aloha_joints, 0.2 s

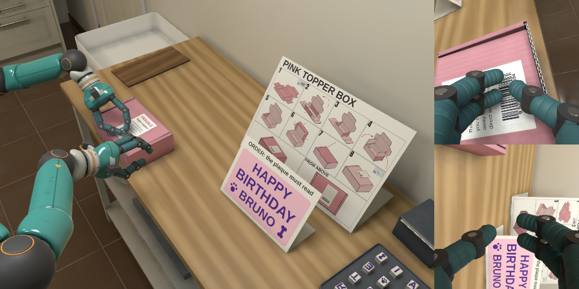R joints 74 86 -77 139 15 -57 90, 499 -226 160, 86 16 -48, 46 12 88, 20, tips 0 -19 145, 12 18 146, -12 18 147. L joints 55 30 -31 93 73 -69 33, 524 -23 87, 18 -73 -66, -92 10 -37, 5, tips 0 11 145, 12 -11 147, -12 -11 146. Torso joints 475. Base. Camera 239 -945 912, 40 60 -69, 83 -56 0
[0.964, 0.523, -0.536, 1.632, 1.272, -1.209, 0.583, 0.04, 0.000, 0.011, 0.145, 0.012, -0.011, 0.147, -0.012, -0.011, 0.146, 1.295, 1.502, -1.340, 2.434, 0.265, -0.998, 1.564, 0.16, 0.000, -0.019, 0.145, 0.012, 0.018, 0.146, -0.012, 0.018, 0.147, 0.475, 0.000, 0.000, 0.000]

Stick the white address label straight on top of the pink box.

[0.972, 0.523, -0.537, 1.623, 1.274, -1.217, 0.583, 0.05, 0.000, 0.013, 0.146, 0.012, -0.011, 0.147, -0.012, -0.011, 0.147, 1.296, 1.500, -1.340, 2.431, 0.266, -0.997, 1.563, 0.16, 0.000, -0.019, 0.145, 0.012, 0.018, 0.146, -0.012, 0.018, 0.147, 0.474, 0.000, 0.000, 0.000]
